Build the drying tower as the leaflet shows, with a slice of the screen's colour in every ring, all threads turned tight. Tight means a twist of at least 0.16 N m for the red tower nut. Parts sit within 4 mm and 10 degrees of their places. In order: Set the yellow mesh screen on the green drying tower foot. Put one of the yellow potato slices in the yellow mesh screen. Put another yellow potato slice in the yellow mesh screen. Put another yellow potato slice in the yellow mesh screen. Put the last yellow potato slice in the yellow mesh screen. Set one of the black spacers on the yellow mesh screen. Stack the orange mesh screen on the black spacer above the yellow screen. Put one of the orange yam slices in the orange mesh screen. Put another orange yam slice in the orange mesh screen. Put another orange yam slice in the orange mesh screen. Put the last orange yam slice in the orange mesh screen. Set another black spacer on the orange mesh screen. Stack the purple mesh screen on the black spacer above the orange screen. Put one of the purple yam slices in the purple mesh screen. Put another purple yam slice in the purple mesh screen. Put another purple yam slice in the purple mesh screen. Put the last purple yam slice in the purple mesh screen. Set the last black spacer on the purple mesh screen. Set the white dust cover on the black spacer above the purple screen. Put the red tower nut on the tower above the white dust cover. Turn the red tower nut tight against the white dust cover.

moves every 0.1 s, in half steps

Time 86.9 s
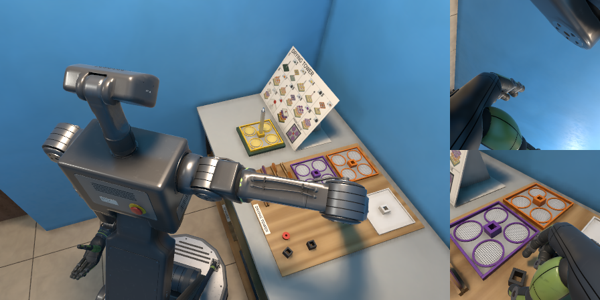C550 R595746399464586536571500570027t515517624i515576625m507543574r490540566l479539560e564644334 L356786351466425444508438578096t515512623i521394624m504394625r487393622l472396602e368734405

hold
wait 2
R500500502
R498500504
hold
hold
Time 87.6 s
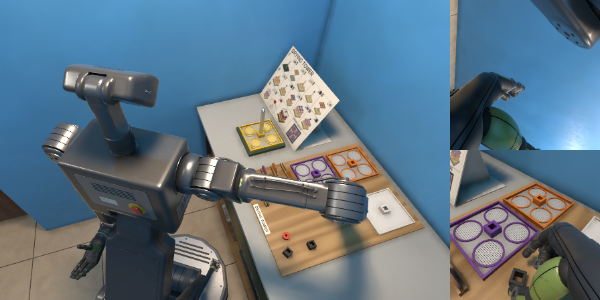C550 R595746399464586536571501570027t515517624i515576625m507543574r490540566l479539560e564644334 L356786351466425444508438578096t515512623i521394624m504394625r487393622l472396602e368734405

hold
R497518506t500505500i500495500
R497536510500498498500
R497542508t500505500i500495500
R500536504t500504500i500495500
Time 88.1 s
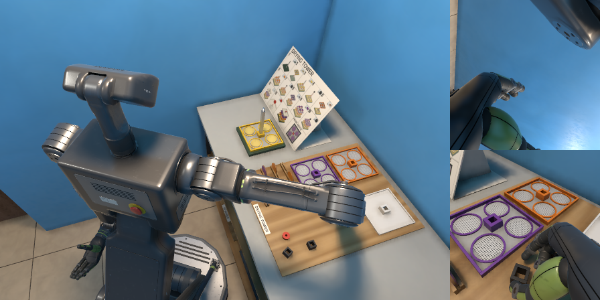C550 R595752400465587535571500571021t515522624i515571625m507543574r490540566l479539560e565650335 L356786351466425444508438578096t515512623i521394624m504394625r487393622l472396602e368734405

R498524502t500504500
R498510502t500504500i500495500
R498502502t500504500i500495500
Rt500504500i500495500
R500496500t500504500i500495500
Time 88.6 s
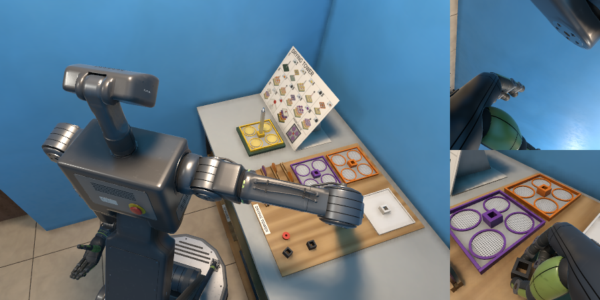C550 R594756401465587536571500571012t515527625i515565626m507543574r490540566l479539560e566653336 L356786351466425444508438578096t515512623i521394624m504394625r487393622l472396602e368734405

R500492500t500502499i500497499
R498484500t500507498i501493498m500500498r500500498l500500498
R498476502t501512496i502489496m500500497r500500497
R498470502t501512497m500500497r500500497l501500497
R498472502t501512497i502488497m500500497r500500497
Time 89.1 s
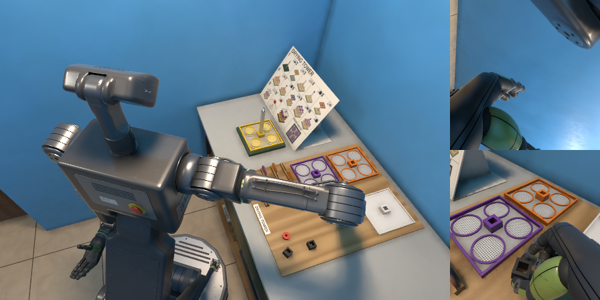C550 R595751400465587535571500571010t515528624i516563625m507543571r490540563l479539557e565649335 L356786351466425444508438578096t515512623i521394624m504394625r487393622l472396602e368734405

R498482502m500500497r500500497l501501497
R498492502m500500497r500500497
Rm500500497r500500497l500500498
Rm500500497r500501497l500500498
R496496502
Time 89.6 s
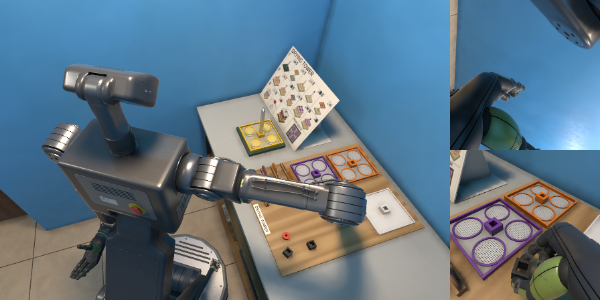C550 R594750401465587535571500571010t515528624i516563626m507544567r490541558l479540553e565648335 L356786351466425444508438578096t515512623i521394624m504394625r487393622l472396602e368734405

R487484515m500500497r500501498l500501498
R475468530500502500500
R457456552496504502500
R444452569494506501500m500501498r500501499l500501499
R439452579492506501500
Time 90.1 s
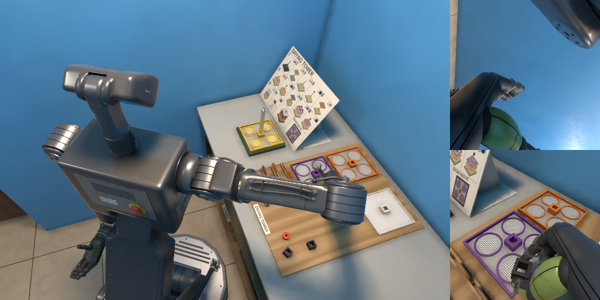C550 R586741411465587534573502569010t515528624i516563626m507544564r490542557l478541552e563643333 L356786351466425444508438578096t515512623i521394624m504394625r487393622l472396602e368734405

R439452581490506501500
R441454581488506499500r499501499
R442454583490506499500
R440456583492508499500
R440456583494510499500
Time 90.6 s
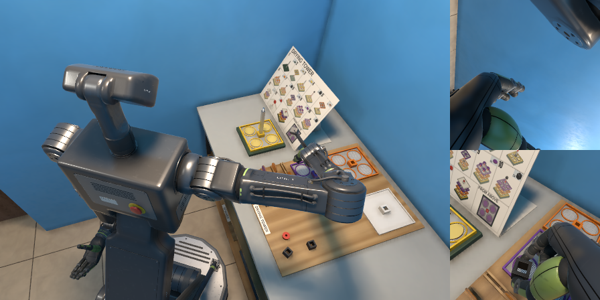C550 R569728435468590529578508562011t515528624i516563626m507545563r490543556l478542551e565646337 L356786351466425444508438578096t515512623i521394624m504394625r487393622l472396602e368734405

R442454583496514498500
R444456583500518496500
R446458584505522494500
R446458584507526495500
R446458584509528495500
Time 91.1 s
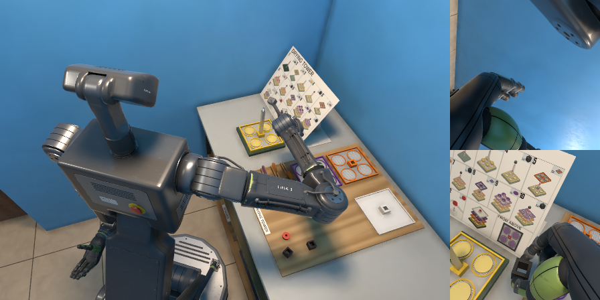C550 R555716458477590537589504546011t515528624i516563626m507545563r490543556l478542551e567676352 L356786351466425444508438578096t515512623i521394624m504394625r487393622l472396602e368734405

R444460585510528495500
R444462587510526495500
R446464586510520497500e457542623
R451468580508512497500e461520605
R460474571504506498500t502512497e464508587
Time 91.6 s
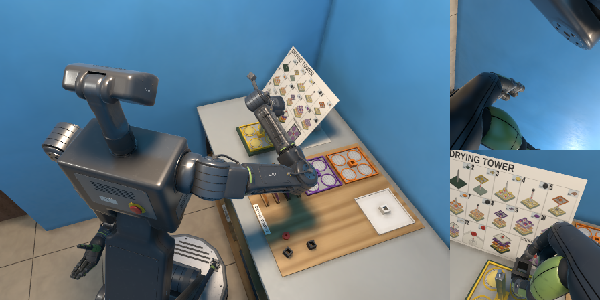C550 R542707481487587547595498530011t515528624i516563626m507545563r490543556l478542551e557693383 L356786351466425444508438578096t515512623i521394624m504394625r487393622l472396602e368734405

R471488552502502498500
R483498533
R493502513
hold
hold
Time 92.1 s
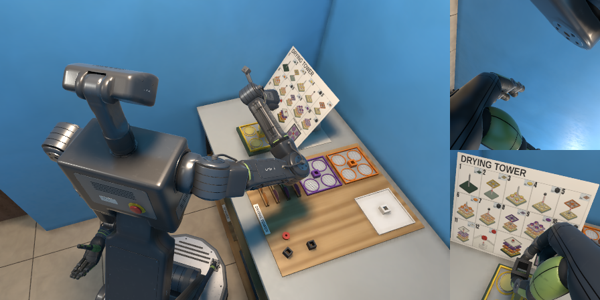C550 R539707487488587548596497529011t516528624i516563626m507545563r490543556l478542551e552694393 L356787351466425444508438578096t515512623i521394624m504394625r487393622l472396602e368734405

R498498498
hold
R500504498
R502516496
R503524494
R500524496
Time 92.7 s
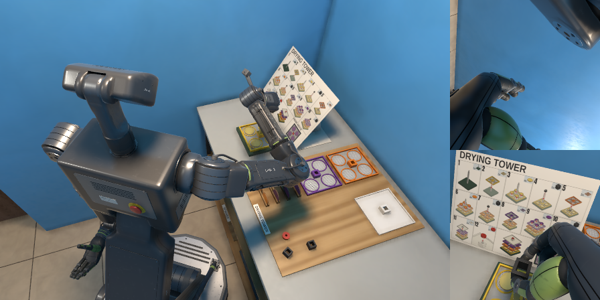C550 R539710487488587548596498529011t516528624i516563626m507545563r490543556l478542551e552695391 L356787351466425444508438578096t515512623i521394624m504394625r487393622l472396602e368734405

R498516498
R498506498
hold
hold
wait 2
R498496496
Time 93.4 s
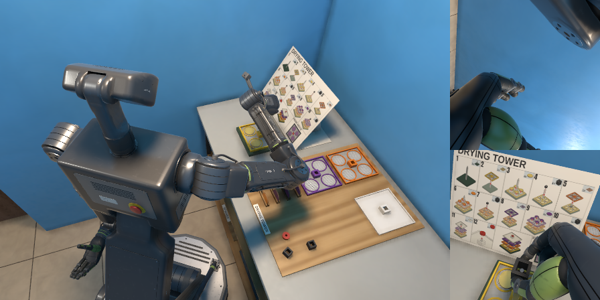C550 R539712487488587548596498529011t516528624i516563626m507545563r490543556l478542551e552696390 L356787351466425444508438578096t515512623i521394624m504394625r487393622l472396602e368734405

hold
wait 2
R500500498
R498502498
R498510498
R498520498500498500500
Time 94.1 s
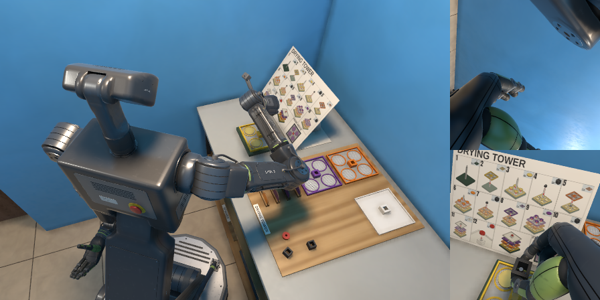C550 R539713486488587548596497529011t516528624i516563626m507545563r490543556l478542551e552697390 L356787351466425444508438578096t515512623i521394624m504394625r487393622l472396602e368734405

R500540498
R500558498
R498568498e493520483
R498568498e493518485
R500568498e491520485
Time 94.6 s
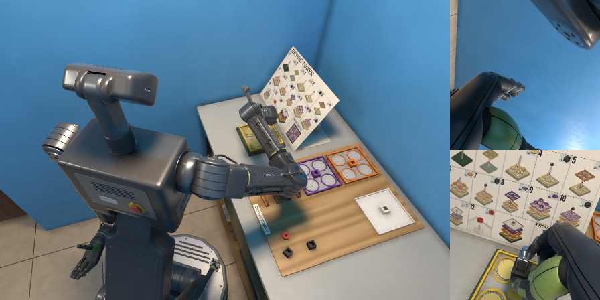C550 R539729486487587548595498530011t516528624i516563626m507545563r490543556l478542551e551701386 L356786351466425444508438578096t515512623i521394624m504394625r487393622l472396602e369734405

R500570498e489524487
R498568498e487522489
R498564498e487520491
R500544498
R500524498
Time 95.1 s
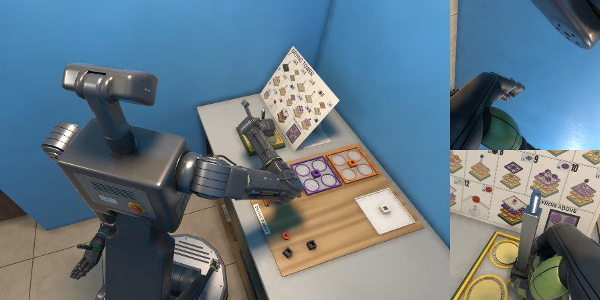C550 R539745486487587548595498530011t516528624i516563626m507545563r490543556l478542551e548707383 L356787351466425444508438578096t515512623i521394624m504394625r487393622l472396602e369734405

R500508498
hold
hold
R500496498t501509498i501491497
R500494498t500503499i500497499
Rt500499500i500501500
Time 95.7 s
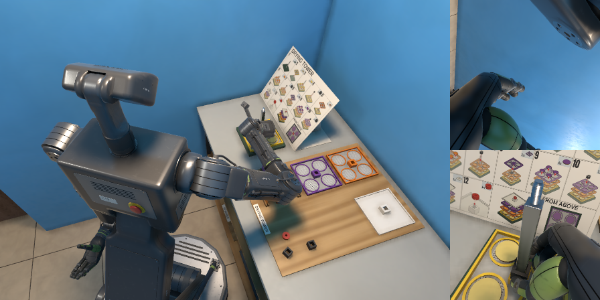C550 R539747486487587548595498530011t516528624i516564626m507545563r490543556l478542551e547707383 L356787351466425444508438578096t515512623i521394624m504394625r487393622l472396602e369734405

R500494498t500497500i500503500
R501488492t500495500i500505500
R501478486t500486500i500515500m500499505r500499504l501498502
R504462478t499490500i499513500m500498507l501497503
R509446471i499508500m499499508r500498507l501498506
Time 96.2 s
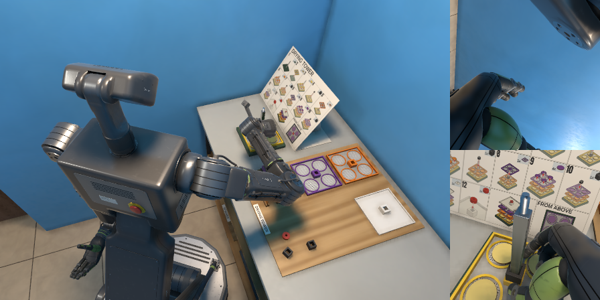C550 R540744484487587548595497530026t516518624i516575626m507544566r490542558l478540552e549706381 L356787351466425444508438578096t515512623i521394624m504394625r487393622l472396602e369734405

R525432462m499500506
R542426454498500500500m500501504r500500503e543452464
R560430453496502500500r500500502l500500502e546444458
R574440456494502499500m500500501r500500502l500500502
R586454459494502501500m500500501
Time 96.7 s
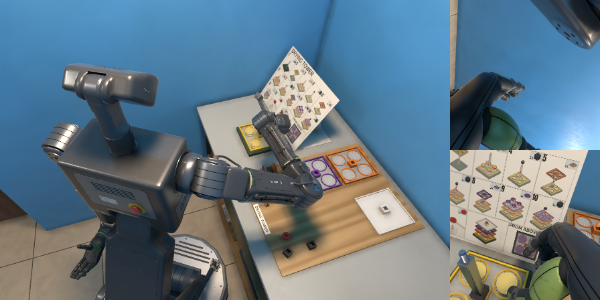C550 R553725472488588546596498529032t515515624i515579626m506543573r490541565l478539559e560694371 L356787351466425444508438578096t515512623i521394624m504394625r487393622l472396602e369734405

R592466462494500501500r500500501
R596478462494500501500
R598486465496502500500
R600494465496502500500
R599502467
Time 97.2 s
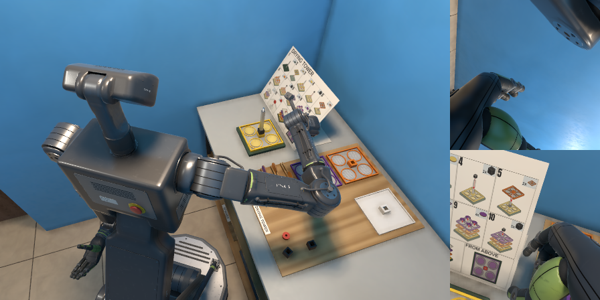C550 R580721462488590541596500528032t515515624i515579626m506544574r490541565l478539559e566681358 L356786351466425444508438578096t515512623i521394624m504394625r487393622l472396602e369734405

R599508467
R597516467502500500500e506470472
R597520467504500502500
R595526468506500503500
R593532468506500501500
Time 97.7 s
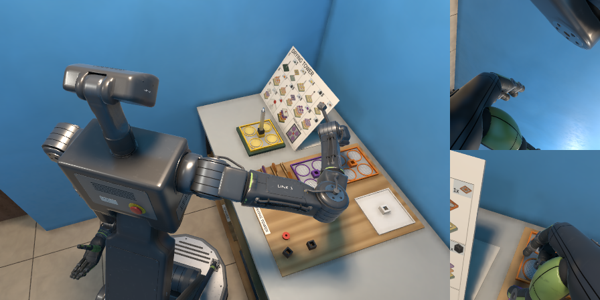C550 R607726453486589543596501528032t515515624i515579626m506544574r490541566l478539559e567675352 L356786351466425444508438578096t515512623i521394624m504394625r487393622l472396602e368734405

R591538468506500501500
R589544470506498501500
R585550471506498501500
R575550475
R560550479502500498500
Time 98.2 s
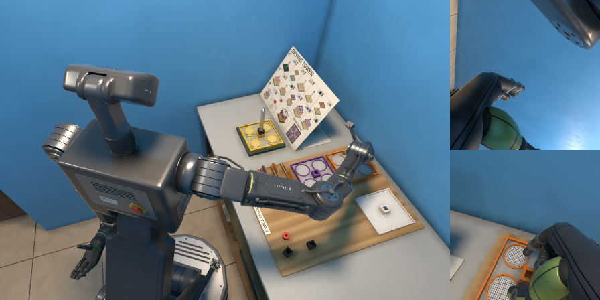C550 R630739445484587548596501530032t515515624i515579626m506544574r490541566l478539559e565682358 L356786351466425444508438578096t515512623i521394624m504394625r487393622l472396602e368734405

R537542487
R517530493
R506514499
hold
hold
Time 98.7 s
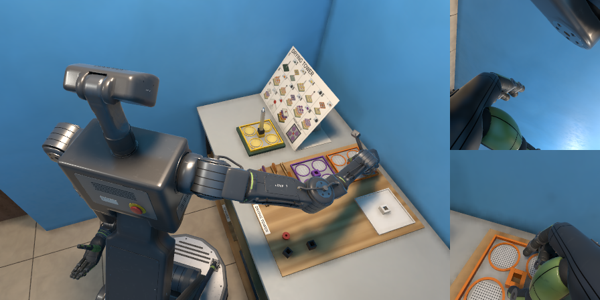C550 R636746443485586548596500530032t515515624i515579626m506544574r490541566l478539559e563688365 L356786351466425444508438578096t515512623i521394624m504394625r487393622l472396602e368734405

hold
hold
hold
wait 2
R495516506t500505500i500495499
R493534509
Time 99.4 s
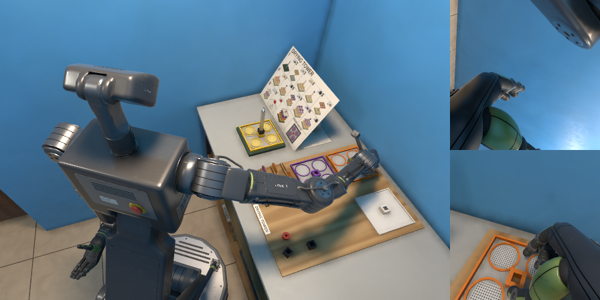C550 R636746443485587548596500530031t515515624i515579626m506544574r490541566l478539559e563688365 L356786351466425444508438578096t515512623i521394624m504394625r487393622l472396602e368734405

R495542510i500495500
R498536504t500504500i500496500
R498524500i500496500
R498510498t500503500i500495500
Rt500503500i500496500
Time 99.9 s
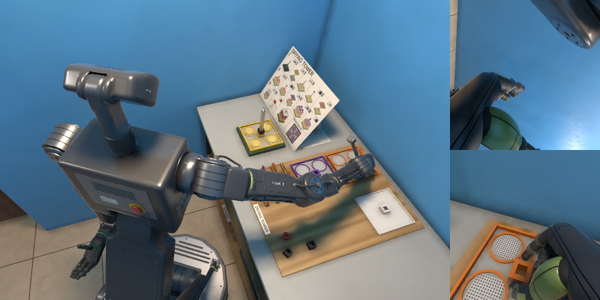C550 R636756445485587548596500530021t515521624i515571625m507544574r490541566l478539559e560692372 L356786351466425444508438578096t515512623i521394624m504394625r487393622l472396602e368734405

Rt500504500i500496500
Ri500496500
Rt499504500i500496500
R498494500t499500500i500499500
R498490500t500505499i501496499m500500499
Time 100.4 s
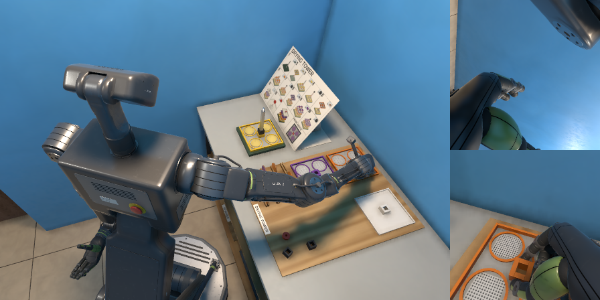C550 R635756445485587548596500530016t515524625i515567626m507544574r490541566l478539559e560692372 L356786351466425444508438578096t515512623i521394624m504394625r487393622l472396602e368734405

R498482500t501510498i501491498m500500497r500500497l501500498
R498474500t502513497i502488497
R498468498m500500497r500500497l501501497
R498468498t501513497i501487496m500500497r500500497
R498480498i501487496m500500497l501500498
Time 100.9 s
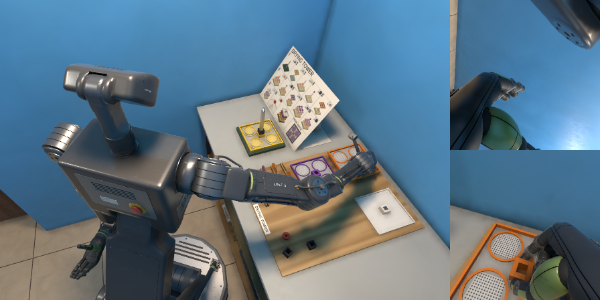C550 R636750445485587548596500530014t515526624i515566625m507544570r490541562l479540556e562690368 L356786351466425444508438578096t515512623i521394624m504394625r487393622l472396602e368734405

R496492500m500500497r500500497l500500498
Rm500500497l500500498
hold
R498490500t502513497m500500497r500501497l500501498
R494468497500498498500
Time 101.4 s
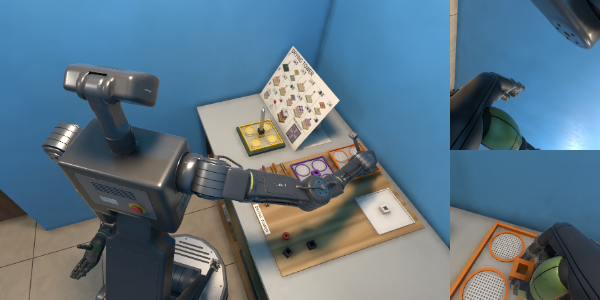C550 R635749445485587548596500530014t515526624i515566625m507544566r490541559l479540553e562689367 L356786351466425444508438578096t515512623i521394624m504394625r487393622l472396602e368734405

R489442493e518464457
R476420482496496498500m500501498r500501499l500501499
R456410470492492495500
R433416464491488493500
R415430460489484493500
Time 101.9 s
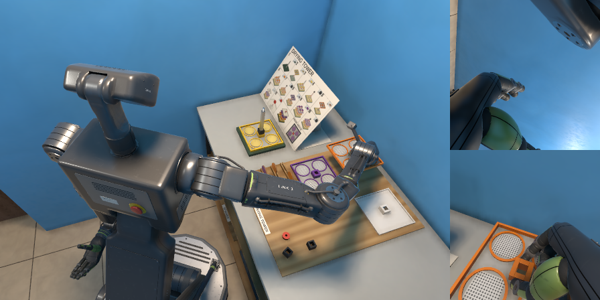C550 R627730439486589543594498535014t516526624i515566625m507545563r490542557l478542552e567672348 L356786351466425444508438578096t515512623i521394624m504394625r487393622l472396602e369734405

R403444463489484493500i502488497r500501499l500500499
R397454467489484493500
R392462474490486495500
R391466482492490497500
R388470492494496497500
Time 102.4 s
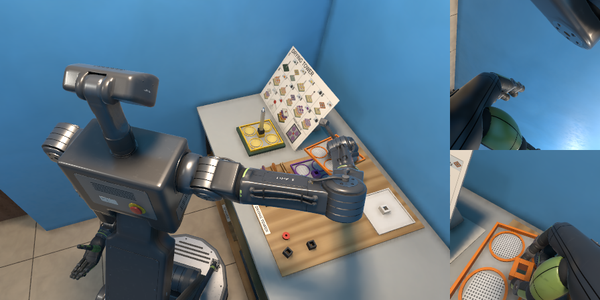C550 R603720431487593534589496546014t516526624i515566625m507545563r490543556l478542551e564643337 L356786351466425444508438578096t515512623i521394624m504394625r487393622l472396602e368734405

R388474500498500500500
R390474514502504502500
R393474527506510505500
R396474541507512507500
R401474551509514509500
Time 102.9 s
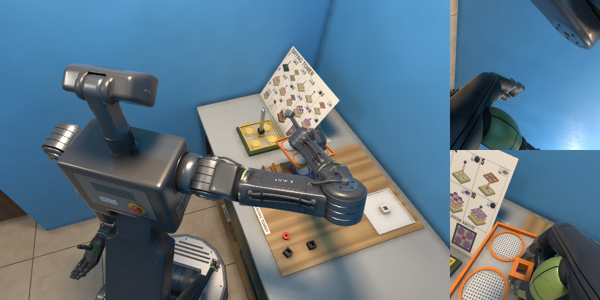C550 R571712436487592536591497541014t516526624i515566625m507545563r490543556l478542551e564645335 L356787351466425444508438578096t515512623i521394624m504394625r487393622l472396602e368734405

R410474562509514509500
R417474571509514507500
R431476574506510505500e501640602
R443480571504506502500
R461486557502504502500
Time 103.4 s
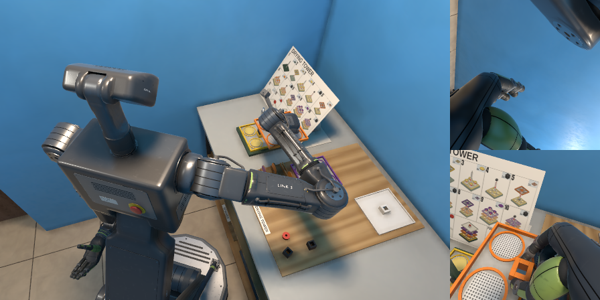C550 R551706454486589544595499530014t516526624i515566625m507545563r490543556l478542551e567678357 L356786351466425444508438578096t515512623i521394624m504394625r487393622l472396602e369734405

R477494538
R488496519
hold
hold
hold
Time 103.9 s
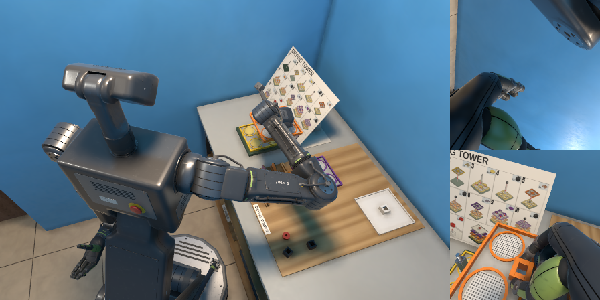C550 R548705459486589544596500530014t516526624i515566625m507545563r490543556l478542551e565683365 L356786351466425444508438578096t515512623i521394624m504394625r487393622l472396602e369734405

hold
hold
R500498500
R500500500
hold
hold
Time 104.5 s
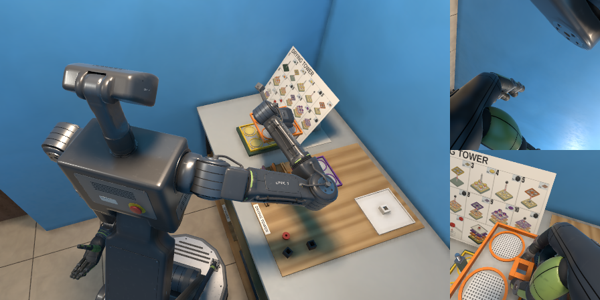C550 R548706459486589544595500530014t516526624i515566625m507545563r490543556l478542551e565683364 L356786351466425444508438578096t515512623i521394624m504394625r487393622l472396602e369734405

hold
R490496521
R484496545
R476498568500500498500
R471498582
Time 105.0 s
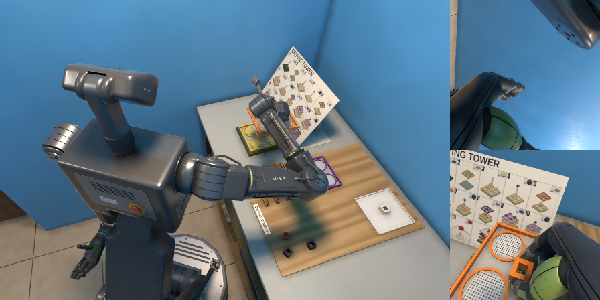C550 R545706470486589544595500530014t516526624i515566625m507545563r490543556l478542551e562688374 L356786351466425444508438578096t515512623i521394624m504394625r487393622l472396602e369734405

R468498584500498498500
R473498576e469508574
R481500555
R487504535
R492508517502500498500
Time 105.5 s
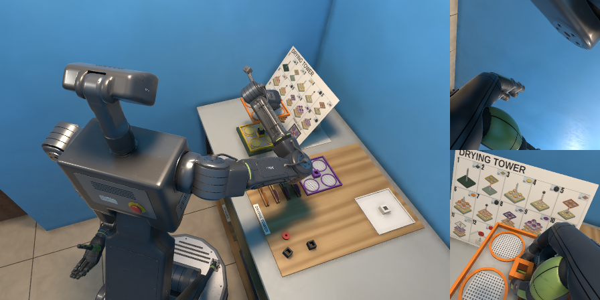C550 R540707486487589544595499531014t516526624i515566625m507545563r490543556l478542551e554691392 L356787351466425444508438578096t515512623i521394624m504394625r487393622l472396602e369734405

R495514508
R496520502
R498522500
R500512498
hold
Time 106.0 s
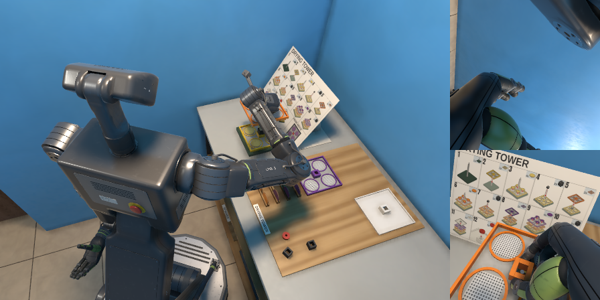C550 R539712487487589544595498531014t516526624i515566625m507545563r490543556l478542551e553693392 L356786351466425444508438578096t515512623i521394624m504394625r487393622l472396602e369734405

hold
hold
R498498498
hold
hold
R498496498
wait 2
R496498498t500513497
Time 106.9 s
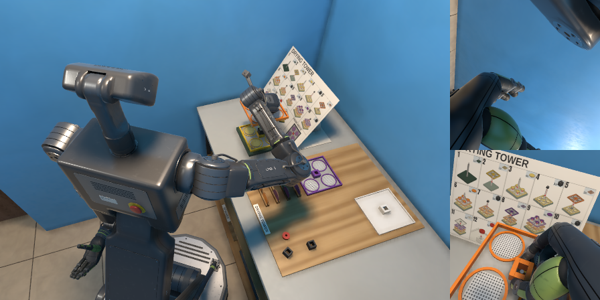C550 R539712487487589544595498531014t516526624i515566625m507545563r490543556l478542551e553693392 L356787351466425444508438578096t515512623i521394624m504394625r487393622l472396602e369734405

R496502496
R496510496
R498518498
R500540500
R500562498
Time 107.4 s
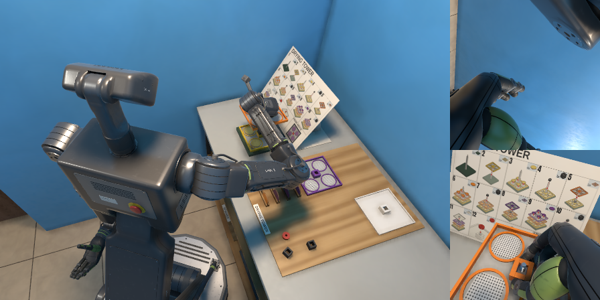C550 R539719487487589544595499531014t515526624i515566625m507545563r490543556l478542551e553695390 L356787351466425444508438578096t515512623i521394624m504394625r487393622l472396602e369734405

R498574498e495522484
R498574498
R500572498
R498568498
R498548498
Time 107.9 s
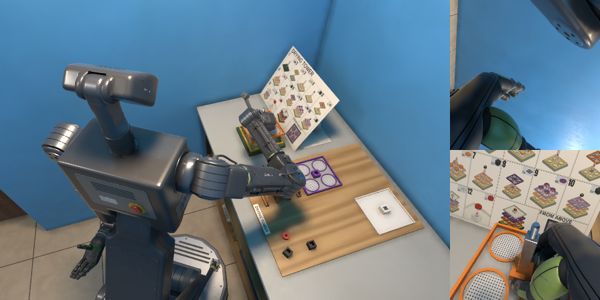C550 R539739487487589544595499531014t515526624i515566625m507545563r490543556l478542551e550702386 L356787351466425444508438578096t515512623i521394624m504394625r487393622l472396602e368734405

R498524498
hold
R498500498
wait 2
R500498498t501510498i501490498
Rt500503499i500497499
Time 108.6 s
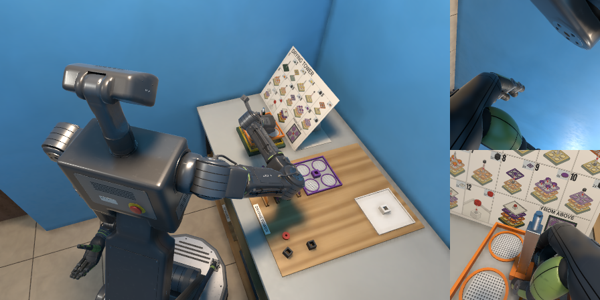C550 R539741487487589544595498531014t515526624i515566625m507545563r490543556l478542551e549703386 L356787351466425444508438578096t515512623i521394624m504394625r487393622l472396602e368734405

Rt500499500i500501500
R500496498t500497500i501503500
R501488494t500495500i500505500
R503478488t500490500i500510500m500499505r500498504l501499504
R506464478t500493500i500508500m500499506r500499504l500499503
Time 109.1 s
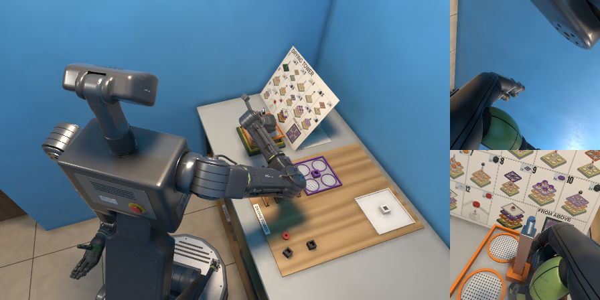C550 R540738485487589544595498531027t515518624i515575626m507544565r490542558l478541553e550703385 L356787351466425444508438578096t515512623i521394624m504394625r487393622l472396602e368734405

R509456465498500500500m500500506r500498507l501498505e526474478
R514466437490500497500i500501500m499500506l500499503
R520486411482502494500m499500505r500500504
R521502399478504494500m500500504r500500502l500500502
R521510399476504494500m500500502r500500502
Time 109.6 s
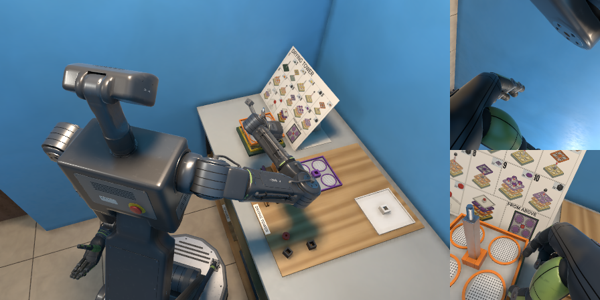C550 R544733464492594533596499529030t515516624i515578626m506544574r490541564l478539557e558696374 L356786351466425444508438578096t515512623i521394624m504394625r487393622l472396602e369734405

R521516399476500494500l501500502
R519520401478498496500r500500501e526458436
R516524411482498496500l500500502e523458440
R513524423486500497500l500500501
R509522445
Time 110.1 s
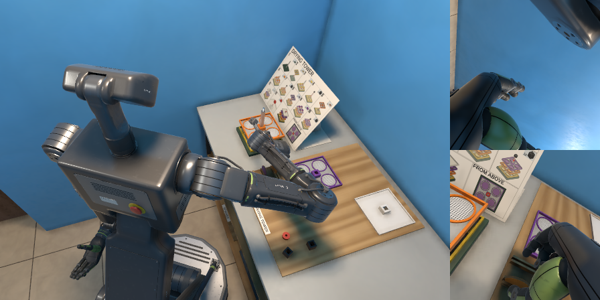C550 R549740440495598518596499530030t515516624i515578626m506544574r490540566l479539559e564687358 L356787351466425444508438578096t515512623i521394624m504394625r487393622l472396602e368735405

R505516468
R501508486498498500500
hold
hold
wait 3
R500498502
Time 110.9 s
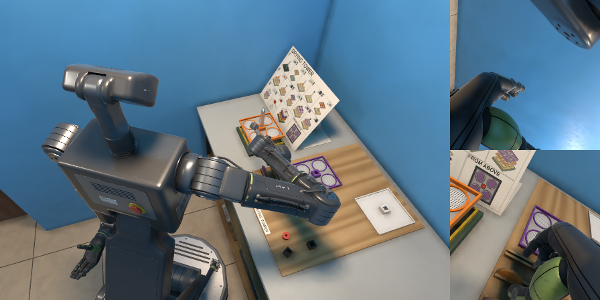C550 R550741437495598517595500530030t515516624i515578626m506544574r490540566l479539559e565684354 L356787351466425444508438578096t515512623i521394624m504394625r487393622l472396602e368734405

hold
hold
hold
R500514502t500505500i500495500
R502528502
R500534500t500505500i500494500
